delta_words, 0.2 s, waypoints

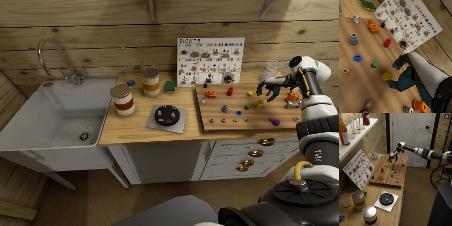R 486 518 575, 1 100 0, -44 1 90, 41, tips 14 19 124, 24 75 125, 6 75 125, -10 40 66, -21 39 60. Base. Head -21 48. Camera 1548, 0 75 67, 100 0 0

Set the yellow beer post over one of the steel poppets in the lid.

R down 15 near 1t500500500m500501500r500500500l500500500 B500500500
